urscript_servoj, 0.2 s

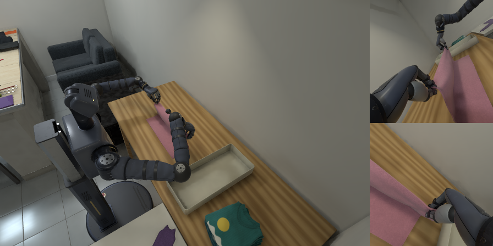R joints 88 41 -79 108 65 -85 63, 548 -132 950, -12 1 -99, 99 5 -12, 0, tips 16 41 126, 22 52 126, 5 52 127, -13 47 122, -27 49 110. L joints 61 69 -60 87 143 -58 -73, 547 277 949, 17 -50 -85, -29 80 -53, 0, tips 15 -41 125, 21 -53 126, 7 -52 125, -12 -47 121, -28 -49 109. Torso joints 610. Base. Camera 77 -858 1896, 39 61 -69, 84 -54 0
servoj([1.5323, 0.7194, -1.3800, 1.8927, 1.1285, -1.4891, 1.1046]) # right
rq_move(255) # right
set_thumb([0.016, 0.041, 0.126]) # right
set_index([0.022, 0.052, 0.126]) # right
set_middle([0.005, 0.052, 0.127]) # right
set_ring([-0.013, 0.047, 0.122]) # right
set_little([-0.027, 0.049, 0.110]) # right
servoj([1.0586, 1.1983, -1.0451, 1.5202, 2.5012, -1.0201, -1.2817]) # left
rq_move(255) # left
set_thumb([0.015, -0.041, 0.125]) # left
set_index([0.021, -0.053, 0.126]) # left
set_middle([0.007, -0.052, 0.125]) # left
set_ring([-0.012, -0.047, 0.121]) # left
set_little([-0.028, -0.049, 0.109]) # left
set_torso([0.610])
set_base([0.000, 0.000, 0.0000])

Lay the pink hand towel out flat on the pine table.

servoj([1.5193, 0.6923, -1.3906, 1.8261, 1.1333, -1.4806, 1.0655]) # right
set_thumb([0.021, 0.084, 0.102]) # right
set_index([0.018, 0.027, 0.114]) # right
set_middle([0.005, 0.039, 0.119]) # right
set_little([-0.028, 0.050, 0.110]) # right
servoj([1.0537, 1.1615, -1.0460, 1.4714, 2.4887, -1.0281, -1.3011]) # left
set_thumb([0.020, -0.080, 0.101]) # left
set_index([0.019, -0.029, 0.114]) # left
set_middle([0.005, -0.040, 0.119]) # left
set_ring([-0.012, -0.046, 0.121]) # left
set_little([-0.028, -0.050, 0.109]) # left
set_base([0.000, 0.000, -0.0004])
